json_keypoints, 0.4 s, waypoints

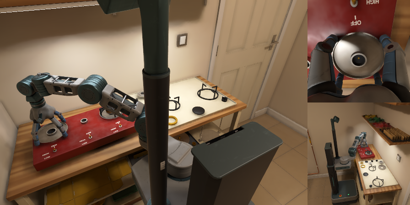R 510 484 81, 0 0 -100, 72 70 0, 156, tips 0 -88 159, 88 0 159, 0 87 160, -87 0 160. Base. Camera -341 304 711, 74 -35 -57, -45 -89 -3
{"arm": {"points": [510.2, 484.0, 201.1, 446.8, 423.0, 81.3, 573.0, 545.0, 81.0], "thumb": [0.0, -87.9, 158.6], "index": [87.6, 0.0, 159.1], "middle": [0.0, 86.6, 159.9], "ring": [-87.2, 0.0, 159.6]}, "base": [0.0, 0.0, 0.000]}

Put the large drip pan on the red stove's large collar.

{"arm": {"points": [511.3, 478.6, 216.5, 448.4, 418.0, 96.7, 573.6, 539.2, 96.3], "thumb": [0.0, -88.5, 158.8], "index": [88.2, 0.0, 159.4], "middle": [0.0, 86.1, 159.6], "ring": [-87.2, 0.0, 159.4]}}
